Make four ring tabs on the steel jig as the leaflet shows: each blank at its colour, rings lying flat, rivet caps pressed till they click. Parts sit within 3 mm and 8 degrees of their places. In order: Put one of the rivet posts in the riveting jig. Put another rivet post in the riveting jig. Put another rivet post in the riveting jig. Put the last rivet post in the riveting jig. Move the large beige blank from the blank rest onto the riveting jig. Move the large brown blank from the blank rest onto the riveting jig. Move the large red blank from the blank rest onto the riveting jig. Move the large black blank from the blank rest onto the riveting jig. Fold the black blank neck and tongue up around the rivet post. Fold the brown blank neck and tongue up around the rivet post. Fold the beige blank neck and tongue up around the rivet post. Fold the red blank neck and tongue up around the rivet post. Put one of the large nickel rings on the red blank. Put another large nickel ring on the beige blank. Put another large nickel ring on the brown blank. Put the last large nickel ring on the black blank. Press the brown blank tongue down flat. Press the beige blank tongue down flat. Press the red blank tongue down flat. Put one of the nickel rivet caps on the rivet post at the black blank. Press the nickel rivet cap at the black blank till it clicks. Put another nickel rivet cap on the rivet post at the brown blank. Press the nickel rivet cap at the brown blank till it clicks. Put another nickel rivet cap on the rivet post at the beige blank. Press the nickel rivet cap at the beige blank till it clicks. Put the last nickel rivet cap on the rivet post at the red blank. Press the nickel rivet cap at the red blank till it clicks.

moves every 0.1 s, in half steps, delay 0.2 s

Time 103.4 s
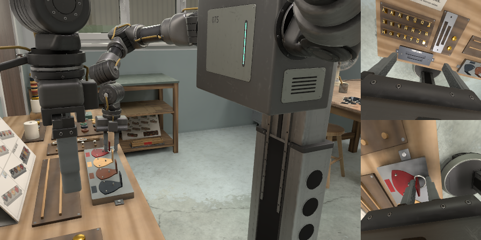C517 R432608504493600497593508536032e439508559 L458547341500600500461500592110e511462315

R502488501
R502466501
R500448500
R499442497
R496452502501494498497
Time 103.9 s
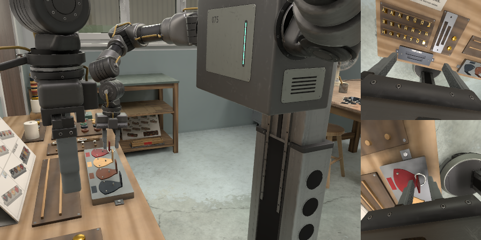C517 R432604504493600497593508536033e439507560 L458547341500600500461500592110e511462315

R488470511503484499497e505478510
R479484518503472499500e509484513
R472494525503464499500e511486519
R467500529501460498500
R466502531501460498500
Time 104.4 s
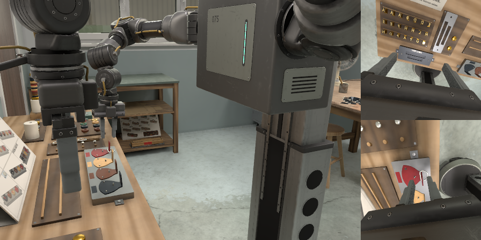C517 R430595506493600497589507545030e441501562 L458547341500600500461500592110e511462315

R464502529502460501500
R464502529502460501500
R466504531503460499500
R466504531503460499500
R466506531503458499500
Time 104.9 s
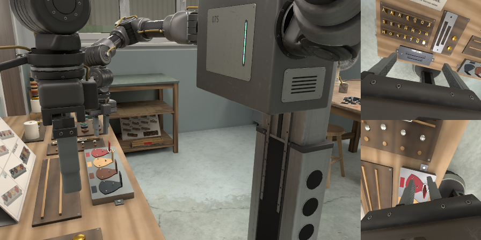C517 R420596514496600496565506576030e444500567 L458547341500600500461500592110e511462315

R466506528503458499500
R467508529503460499500
R467508529502460501500
R467510529502460501500
R467512529503460499500
